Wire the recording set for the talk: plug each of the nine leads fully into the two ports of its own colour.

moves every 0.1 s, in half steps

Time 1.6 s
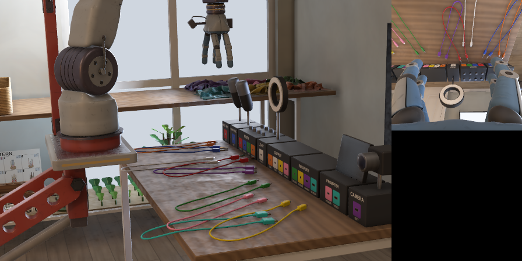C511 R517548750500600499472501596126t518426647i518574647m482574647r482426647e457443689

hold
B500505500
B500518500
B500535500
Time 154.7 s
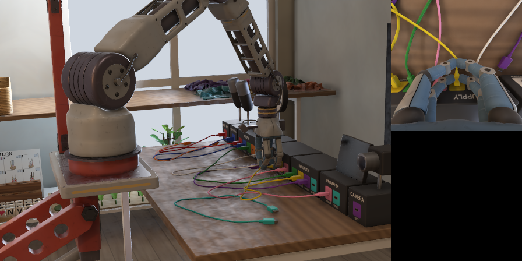C511 R553624712502600500473500596000t519495644i518505644m482510645r482489645e509488668

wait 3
R502498500t500531477r500548460
R500498500t500525483i500465473m500458469r500542469
Rt500509495i500485492m500479489r500522489
R502500502t500493502i500506502m500501500r500500499
Rt500490503i500511503m500505501r500495501
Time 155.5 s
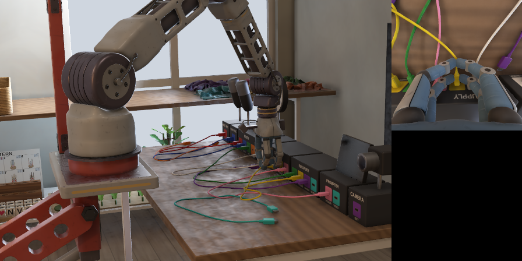C511 R553624712502600501473500596000t519491645i518506644m482512646r482487646e509488668

Rt500489503i500514504m500506501r500495501
Rr500496501
Rt500498500i500504500m500502500r500498500
Ri500500499r500500501
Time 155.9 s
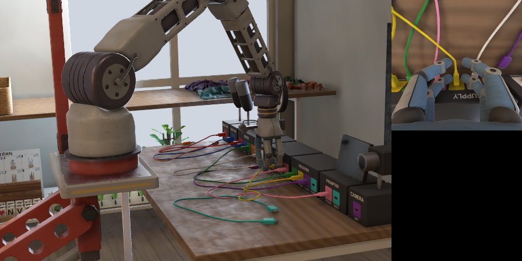C511 R553624713502600501473500596018t519483647i518517647m482516647r482483647e509488668

R494492495t500502499i500498499r500501500
R483478490
R474466476t500497500i500503500m500504500r500497499
R470466451500502500500t500493500i500507500m500507500r500493499
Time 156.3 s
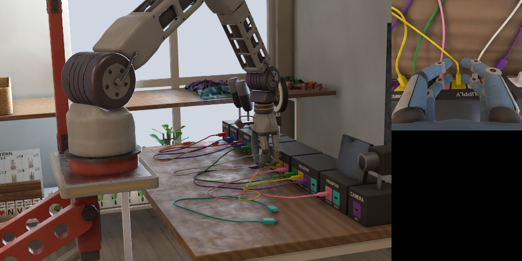C511 R549619709502600501473500596018t519483647i518517646m482517646r482483646e506484667

R476474434500512500500r500493500
R482486434500526500500
R489496441500534500500
R491500443500538502500
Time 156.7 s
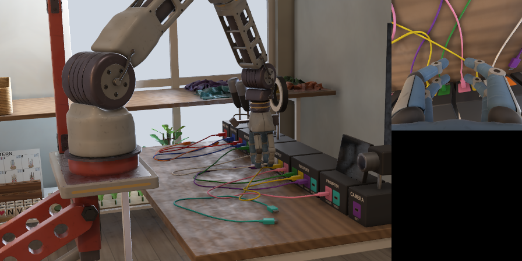C511 R546616697503600501491499600029t519477646i518523646m482523646r482477647e505475660

R495500443500538502500
R495500445500538502500
R495500443500538500500
R495500443500540500500
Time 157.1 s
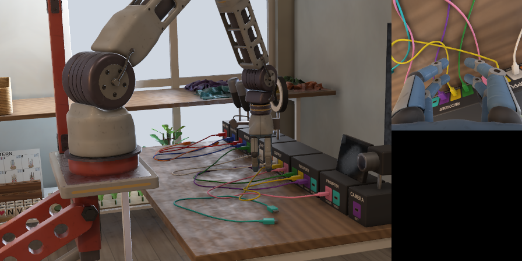C511 R545616685502600501518499598029t519477646i518523646m482523646r482477647e506472655

R495500443500538500500
R495500443500538502500
R497500444500538502500
R497500444500538502500
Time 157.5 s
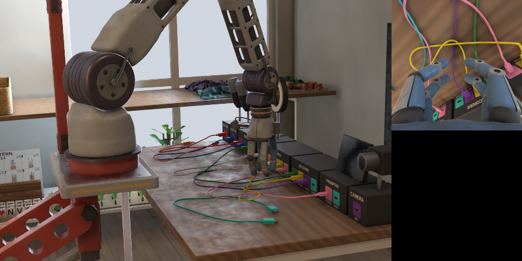C511 R544616675501600500540499592029t519477646i518523646m482523646r482477647e508469649

R497500444500538500500
R497500442500538500500
R499500442500538500500
R499500442500538502500
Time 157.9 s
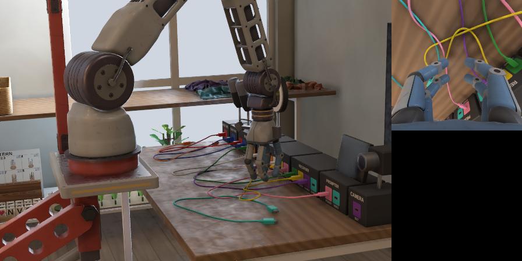C511 R543616662501600500566499576029t519477646i518523646m482523646r482477647e509467643

R497500442498538502500
R499500442500538500500
R498502440500534500500
R498506434500528500500
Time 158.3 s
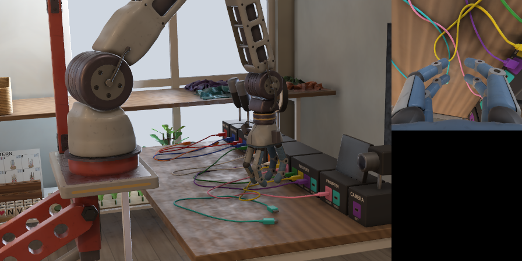C511 R543617650501600500582500557029t519477646i518523646m482523646r482477647e511465636

R496514435500518500500
R495524441
R496530459
R498528480
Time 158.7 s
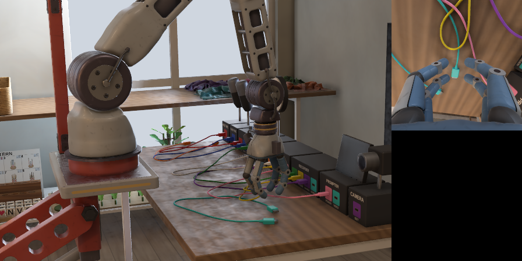C511 R542621640501600500585499552029t519477646i518523646m482523646r482477647e516467630

R498520496
hold
hold
R500500500
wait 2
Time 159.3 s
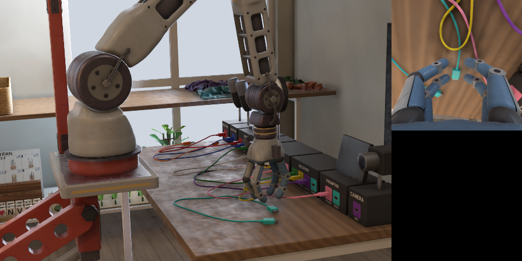C511 R542623640501600500585499552029t519477646i518523646m482523646r482477647e517469630

R500512498498490502500
R500524496498482502500t500501500i500499500m500499500r500502500
R500532496500482500500t500505500i500496500m500495500r500505500
R500528498500488500500
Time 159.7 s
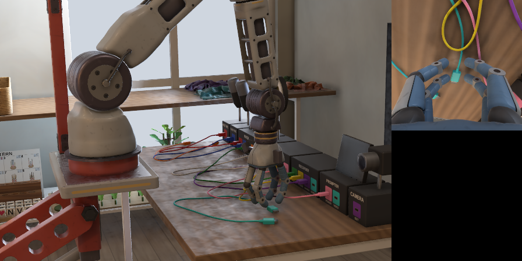C511 R542627639500600499580500560027t519479646i518522646m482522646r482479647e520472631

R500520498t500505500i500496500m500495500r500505500
R500512500t500505500i500496500m500495500r500505500
Rt500505500i500496500m500495500r500505500
Rt500505500i500496500m500499500r500501500
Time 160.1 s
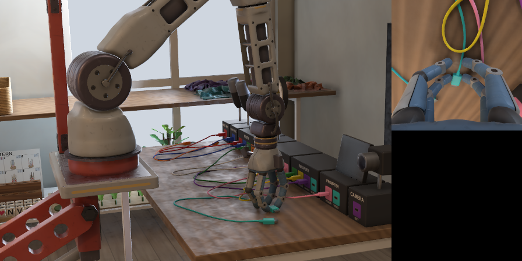C511 R542629639500600499579501562016t519485646i518517646m482517647r482482647e522474632

Rt500505500i500495500m500501500r500500499
Rt500505500i500495500
Rt500505500i500495500m500501500
Rt500505500i500495500
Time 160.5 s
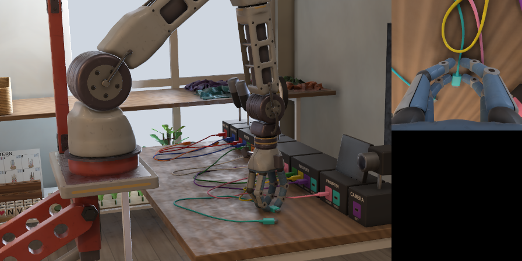C511 R542629639500600499579500562006t519491646i518513647m482518647r482482646e522474632

Rt500505500i500495500r500499500
Rt500505500i500495500
Rt500505500i500495500
Rt500505500i500494500
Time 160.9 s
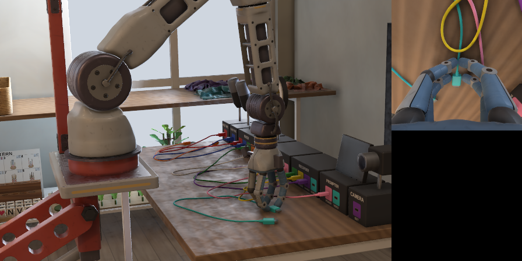C511 R542629639500600500579500562000t519495647i518511647m482518647r482481646e522474632

hold
Ri500493499
Rt500510495i500486494m500489496r500510497
Rt500525485i500466479m500468484r500531485
